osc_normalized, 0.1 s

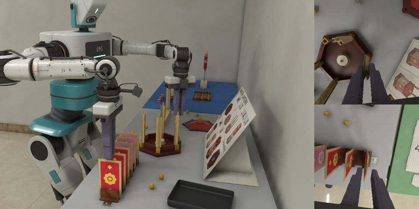R 452 -449 161, 0 0 -100, 18 -98 0, 20. L 520 44 154, 0 0 -100, 72 70 0, 13. Base. Camera 869 -1168 559, -33 90 -28, 93 36 3

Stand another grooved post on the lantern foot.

[0.000, 0.000, 0.000, 0.000, 0.000, 0.000, 0.69, 0.000, 0.000, -0.004, 0.000, 0.000, 0.000, 1.00, 0.000, 0.000, 0.000]
